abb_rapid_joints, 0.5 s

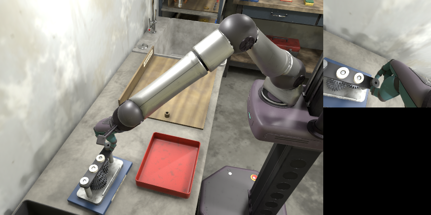R joints -38 53 -7 71 -39 42 85, 643 294 994, 0 0 -100, 92 -39 0, 12, tips 16 28 124, 15 66 125, 6 45 62, -10 43 56, -22 42 51. Torso joints 773. Base. Camera 357 810 1697, 13 -72 -68, -98 -20 1
MoveAbsJ [-38.4,53.3,-7.0,70.8,-39.5,42.1,84.9], vmax, fine, tool0;
g_MoveTo 12.2;
Set_thumb [15.6,28.0,124.1];
Set_index [15.2,65.6,125.1];
Set_middle [6.3,44.7,62.3];
Set_ring [-9.8,43.0,56.0];
Set_little [-21.9,41.7,50.7];
Set_torso [772.6];
Set_base [0.0,0.0,0.0];

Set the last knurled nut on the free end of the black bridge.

MoveAbsJ [-38.7,53.4,-7.1,70.5,-39.3,42.8,85.2], vmax, fine, tool0;
g_MoveTo 15.4;
Set_thumb [15.6,25.1,124.1];
Set_index [15.2,68.3,125.2];
Set_middle [6.3,44.8,62.2];
Set_ring [-10.0,42.8,55.9];
Set_little [-21.5,41.7,50.6];
Set_base [-0.2,0.0,0.0];
